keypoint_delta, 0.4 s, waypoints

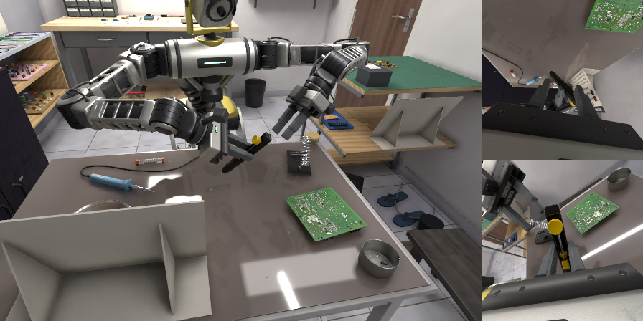R 26 358 558, 81 54 24, 6 33 -94, 22. L 116 331 617, -60 71 -36, 31 -21 -93, 47. Base. Camera 1242, 2 57 82, 100 -3 0

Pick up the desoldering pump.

R470516486528418494535395534 L455489435476503528475475531 B500500500
